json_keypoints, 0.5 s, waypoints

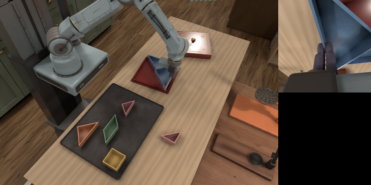R 601 206 83, 1 -1 -100, -100 -8 -1, 3. Base. Camera 818 -542 881, -30 55 -78, 87 50 1
{"arm": {"points": [599.5, 206.8, 203.4, 612.1, 206.5, 83.5, 589.4, 204.7, 83.3]}, "base": [0.0, 0.0, 0.000]}

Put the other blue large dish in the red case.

{"arm": {"points": [595.6, 250.9, 196.7, 606.8, 250.8, 76.8, 586.9, 248.9, 76.6]}}
